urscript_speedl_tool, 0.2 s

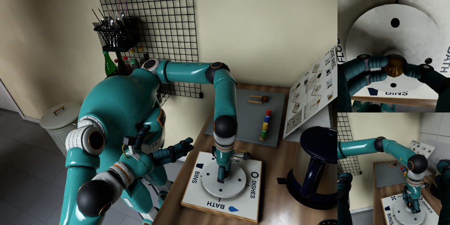R -73 424 468, 62 7 78, 78 -4 -62, 126, tips 0 -75 146, 12 74 147, -12 74 147. L 94 715 553, -3 100 3, -37 1 -93, 20, tips 0 21 129, 12 -16 130, -12 -17 130. Base. Camera 777, -9 59 80, 99 15 0

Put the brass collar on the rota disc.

speedl(in_tool([0.000, 0.000, 0.000, 0.00, 0.00, 0.00]), a=5) # right
rq_move(0) # right
set_thumb([0.000, 0.000, 0.000]) # right
set_index([0.000, 0.000, 0.000]) # right
set_middle([0.000, 0.000, 0.000]) # right
speedl(in_tool([0.000, 0.000, 0.000, 0.00, 0.00, 0.00]), a=5) # left
rq_move(209) # left
set_thumb([0.000, 0.018, 0.003]) # left
set_index([0.000, -0.018, 0.005]) # left
set_middle([0.000, -0.020, 0.005]) # left
set_base([0.000, 0.000, 0.00])
